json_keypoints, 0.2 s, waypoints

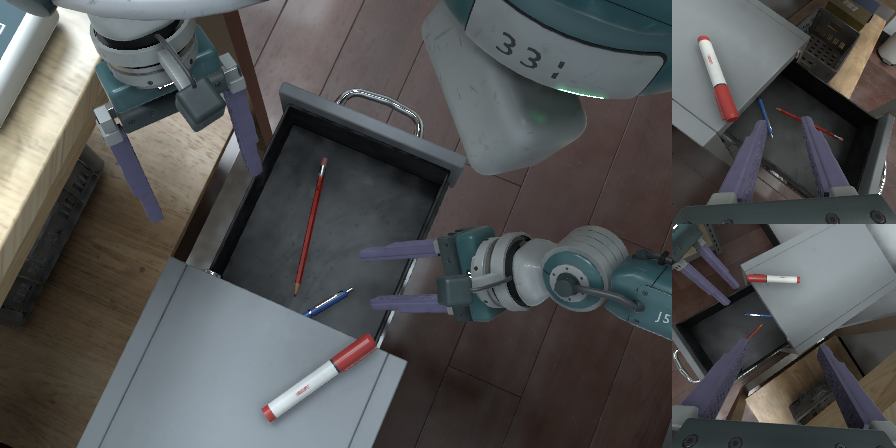R 280 -217 310, 35 27 -90, 78 -62 12, 80. L 271 -52 140, 24 -68 -69, -75 -58 31, 40. Camera 388 -40 965, -18 -9 -98, -40 91 -1
{"right": {"points": [237.8, -249.2, 417.8, 241.5, -186.1, 304.2, 319.3, -247.8, 316.5]}, "left": {"points": [242.3, 29.6, 223.0, 248.5, -69.8, 149.7, 293.8, -35.1, 131.0]}}

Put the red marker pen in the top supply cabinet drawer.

{"right": {"points": [237.8, -249.5, 417.9, 241.5, -186.7, 304.2, 319.2, -248.4, 316.6]}, "left": {"points": [273.8, 25.4, 243.9, 291.2, -76.9, 174.2, 344.4, -33.8, 159.4]}}
